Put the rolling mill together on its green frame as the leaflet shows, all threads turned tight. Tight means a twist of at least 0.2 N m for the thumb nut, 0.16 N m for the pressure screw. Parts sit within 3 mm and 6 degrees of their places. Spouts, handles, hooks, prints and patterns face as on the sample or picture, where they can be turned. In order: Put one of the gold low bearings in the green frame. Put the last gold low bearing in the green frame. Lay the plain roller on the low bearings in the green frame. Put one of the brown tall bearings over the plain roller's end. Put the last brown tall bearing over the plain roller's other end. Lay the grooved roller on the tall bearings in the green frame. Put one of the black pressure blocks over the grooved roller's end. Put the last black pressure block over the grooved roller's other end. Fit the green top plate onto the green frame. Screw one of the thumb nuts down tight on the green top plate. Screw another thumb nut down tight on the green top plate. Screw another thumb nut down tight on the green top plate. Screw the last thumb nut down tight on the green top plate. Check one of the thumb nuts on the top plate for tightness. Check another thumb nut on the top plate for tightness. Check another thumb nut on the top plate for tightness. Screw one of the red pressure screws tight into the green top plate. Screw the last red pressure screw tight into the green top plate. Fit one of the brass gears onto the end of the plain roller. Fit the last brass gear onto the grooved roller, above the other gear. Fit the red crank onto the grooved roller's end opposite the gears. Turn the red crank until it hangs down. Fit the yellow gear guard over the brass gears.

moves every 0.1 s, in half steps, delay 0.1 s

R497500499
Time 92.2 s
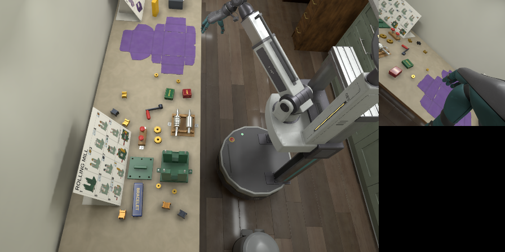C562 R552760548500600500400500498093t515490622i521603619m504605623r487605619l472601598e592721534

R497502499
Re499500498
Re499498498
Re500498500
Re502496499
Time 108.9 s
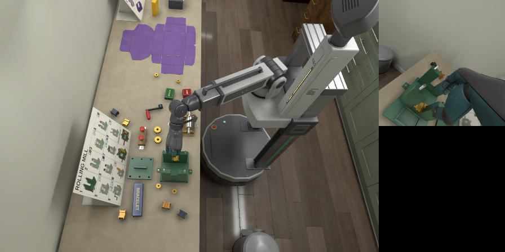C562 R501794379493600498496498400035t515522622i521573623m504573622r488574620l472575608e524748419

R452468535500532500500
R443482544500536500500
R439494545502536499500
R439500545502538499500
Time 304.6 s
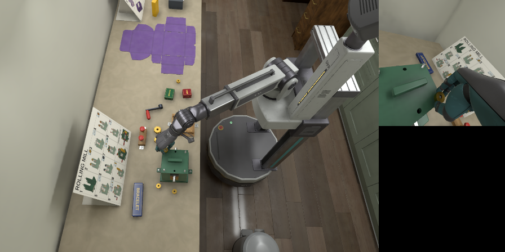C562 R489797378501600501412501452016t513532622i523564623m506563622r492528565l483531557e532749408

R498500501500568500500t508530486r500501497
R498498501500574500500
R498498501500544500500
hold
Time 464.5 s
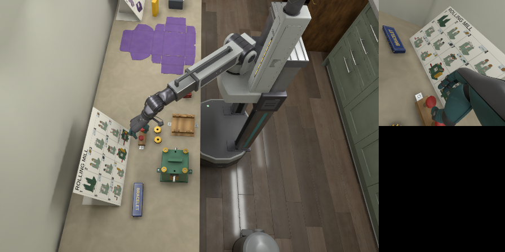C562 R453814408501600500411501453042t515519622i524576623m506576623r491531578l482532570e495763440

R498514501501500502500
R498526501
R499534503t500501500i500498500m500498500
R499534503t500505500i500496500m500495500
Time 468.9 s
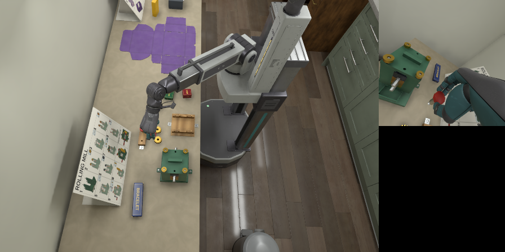C562 R474786394499600500476500403023t515529621i524567623m506567623r492529564l483531556e496740439

R553476468500462500500
R553480468499462498500
R555484467499460498500
R555490467499460498500
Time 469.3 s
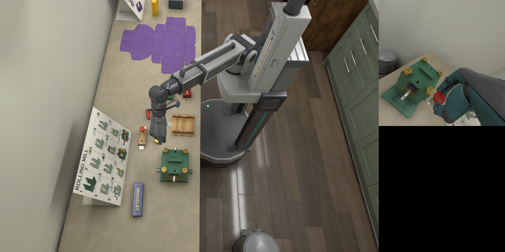C562 R486781387499600500505500400023t515529621i524567623m506567623r492529564l483531556e499736432

R555496467499462498500
R549506471499464498500
R544516473499464498500
R528520482500472500500
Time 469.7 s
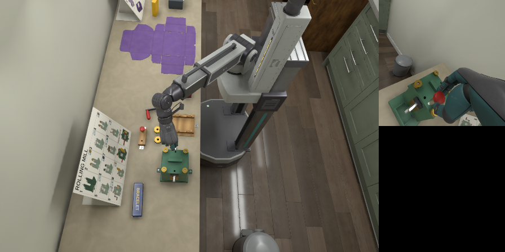C562 R497781379499600499532500405023t515529621i524567623m506567623r492529564l483531556e502735424

R516518491500482500500
R506510498499490498500t502512497
hold
hold
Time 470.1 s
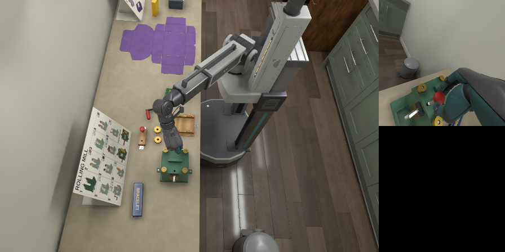C562 R501784377499600499544500410023t515528622i524567623m506567623r492529564l483531556e502738419

hold
hold
R495504504499500498500
R493506504499500496500
R495506504
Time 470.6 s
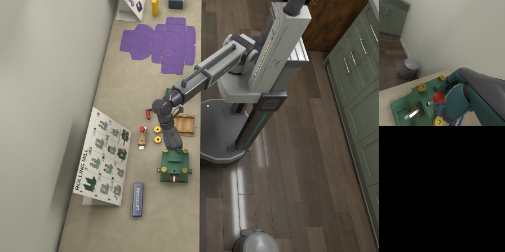C562 R501785377500600499544499410023t515528622i524567623m506567623r492529564l483531556e502739419

R497506503
R499506503
R499508503
R499510503
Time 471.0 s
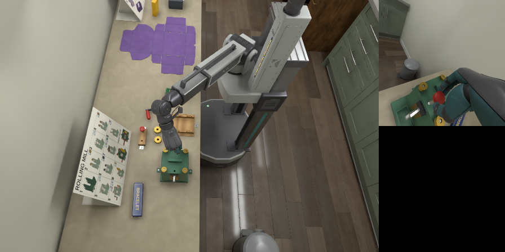C562 R500786377501600499544498410023t515528622i524567623m506567623r492529564l483531556e501740420

R499510503
R499508503
R498506501
hold
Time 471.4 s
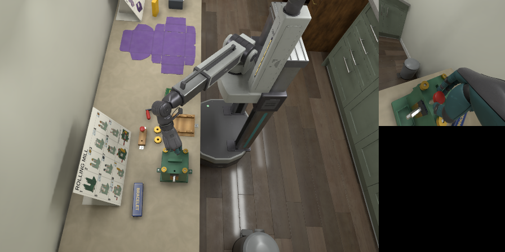C562 R501788378501600499544498410023t515528622i524567623m506567623r492529564l483531556e501742420

hold
R497498503
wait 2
R499500503503500501500
R498502501505508503500
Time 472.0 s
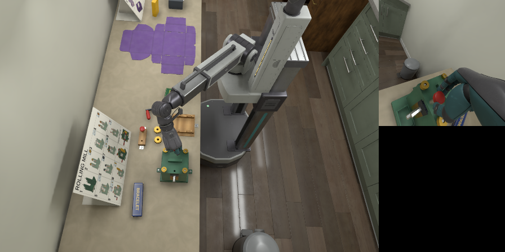C562 R500789377501600499544499410023t515528622i524567623m506567623r492529564l483531556e501742420

R498502501505546503500
R499502503503588501500
R499502503500608500500
R499502503500612500500
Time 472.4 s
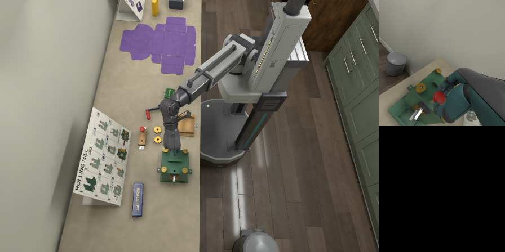C562 R500789377500600502503502400023t514528622i524567623m506566622r492529564l483531556e509742422

R499502503500614500500
R499502503499612503500
R499502503501612502500
R498502501501614502500
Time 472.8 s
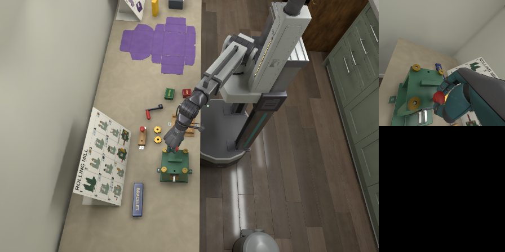C562 R501789377502600501430502429023t514528622i524567623m506566622r492529564l483531556e528742422

R496502501501614502500
R496502501501614502500t504513496i499493499
R496502501502614499500
R496502501502614499500t503510497i499495499m500496499
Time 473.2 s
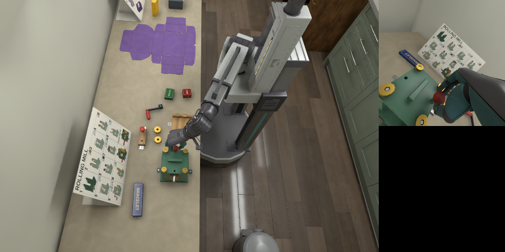C562 R501789377501600499400501504023t514528622i524566623m506566622r492529564l483531556e538742406

R496502501502612499500t501504499i500498499m500499499r500500499
R496502501502598499500t499500500i500501500m500501500r500500501
R496502501502522499500t501500500r499500500
R497502503502440499500t501500500i500502500m500501500r500500499
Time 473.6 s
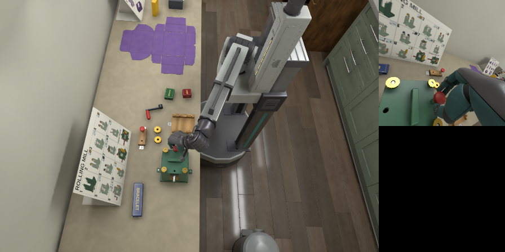C562 R500789377501600498426502567026t513526622i524567623m506567622r492529565l483531557e533742386

R500500506502398499500t501500500i500502500m500501500r500500499
R499498504500386500500t499498500i500504500m500503500
R499498503498386501500t499497499i500503500
R498498501498386501500
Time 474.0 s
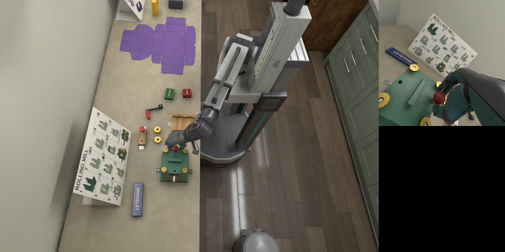C562 R500789377502600500400502502030t514525622i524570623m506570622r492529565l483531557e538742401

R498498501498386501500t500499500m500501500r500500503l500500502
R497498503496386501500t501500500i500501500m500501500r499500503l499500508
R497498503496386499500m500501500r499501509l500500506
R497498503497386499500t501502500i500499500m500499500r499503511l499502512
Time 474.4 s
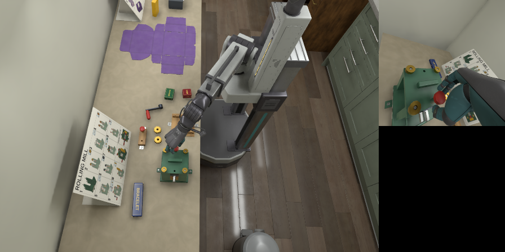C562 R501790377501600502431502428033t514523622i524571623m506571622r492529568l483531561e531743419

R496498501497388499500t501505500i500496500m500496500
R496498501497386499500
R496498501497386499500t500504500i500496500m500496500
R496498501497402499500t500499500i500496500m500501500
